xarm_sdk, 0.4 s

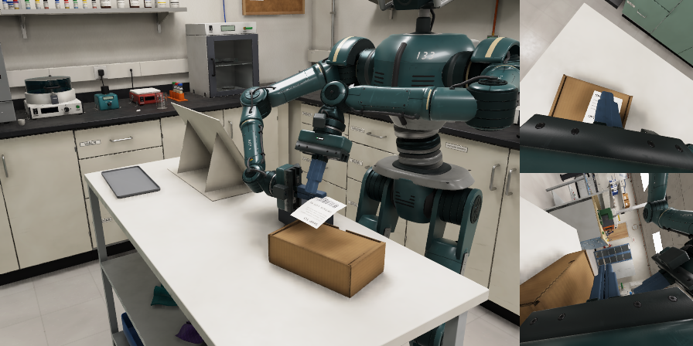R 445 -11 149, -9 100 -1, 2 1 100, 0. L 534 37 207, 46 4 -89, 15 -99 3, 0. Base. Camera 1242 634 555, -65 -69 -32, -73 69 -3
right.set_servo_cartesian([444.7, -10.6, 148.5, 90.4, -1.2, -174.8])
right.set_gripper_position(0)
left.set_servo_cartesian([534.4, 36.6, 207.2, 178.1, -27.6, 9.5])
left.set_gripper_position(0)
base.move(0.0, 0.0, 0.0)

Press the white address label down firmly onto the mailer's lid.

right.set_servo_cartesian([453.2, -6.4, 136.6, 90.5, -0.6, -174.1])
right.set_gripper_position(1)
left.set_servo_cartesian([539.9, 29.3, 211.1, 180.6, -30.0, 3.4])
base.move(-0.1, 0.0, 0.0)
